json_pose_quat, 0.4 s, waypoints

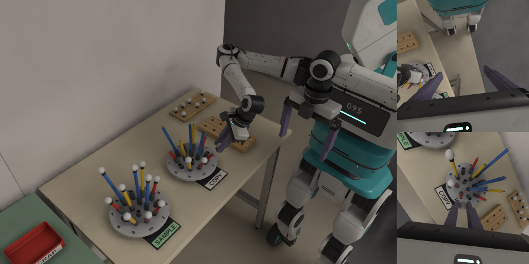R 400 -342 143, 18 -39 -90, -48 -83 26, 23. L 372 -29 356, 0 0 -100, 0 100 0, 128. Base. Camera 1049 285 988, -50 -57 -65, -75 66 0
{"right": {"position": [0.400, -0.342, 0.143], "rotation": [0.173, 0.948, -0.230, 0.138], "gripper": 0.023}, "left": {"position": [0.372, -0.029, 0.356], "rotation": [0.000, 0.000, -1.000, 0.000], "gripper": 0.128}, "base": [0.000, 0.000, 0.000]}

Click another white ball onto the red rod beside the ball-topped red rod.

{"right": {"position": [0.405, -0.338, 0.133], "rotation": [0.171, 0.947, -0.231, 0.144], "gripper": 0.000}}
